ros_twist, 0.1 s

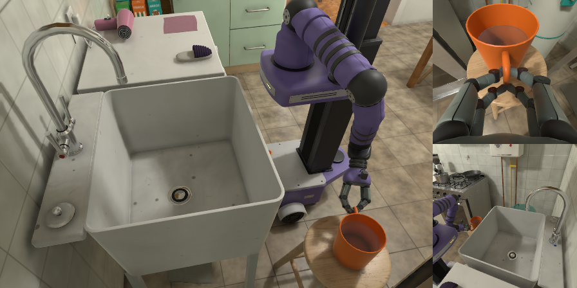R -46 480 -3, 30 75 -60, 93 -37 1, 0, tips 19 -3 145, 18 9 145, -18 9 147, -18 -4 145. Camera 510 944 923, -11 -69 -72, -98 18 -2

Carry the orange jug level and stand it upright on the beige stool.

twist: {linear: {x: 0.000, y: 0.000, z: 0.000}, angular: {x: 0.00, y: 0.00, z: 0.00}}
gripper: {position: 0.000}
thumb: {thumb_x: -0.001, thumb_y: -0.183, thumb_z: 0.078}
index: {index_x: 0.000, index_y: 0.197, index_z: 0.109}
middle: {middle_x: 0.000, middle_y: 0.230, middle_z: 0.125}
ring: {ring_x: 0.000, ring_y: -0.225, ring_z: 0.115}
